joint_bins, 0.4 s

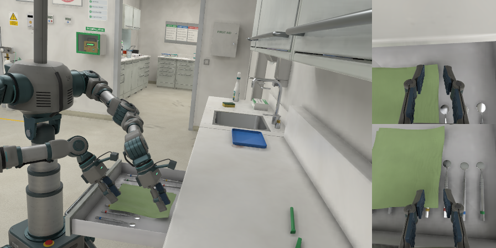R joints 65 41 -77 113 -138 62 44, 545 -85 58, 54 32 -78, 50 -86 0, 34. L joints 78 -8 -77 39 -140 75 70, 710 -14 57, 48 17 -86, 34 -94 0, 34. Torso joints 310. Base. Camera 1228 -785 609, -49 83 -27, 84 53 9

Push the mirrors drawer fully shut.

138 136 137 146 142 144 130 90 148 137 132 155 132 153 132 91 128 128 128 128
